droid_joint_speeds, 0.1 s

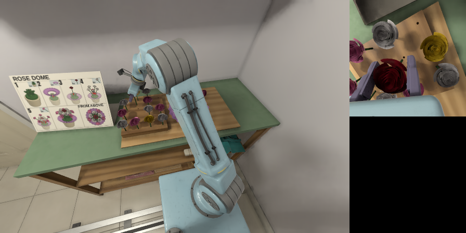R joints -32 32 -15 89 25 59 86, 589 281 923, 13 44 -89, 96 -28 0, 50. Torso joints 387. Camera 15 168 1369, 62 -13 -77, -21 -98 0

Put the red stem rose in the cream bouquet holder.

[0.00, -0.10, -0.04, -0.11, -0.18, 0.23, 0.05, 0.43, 0.000]
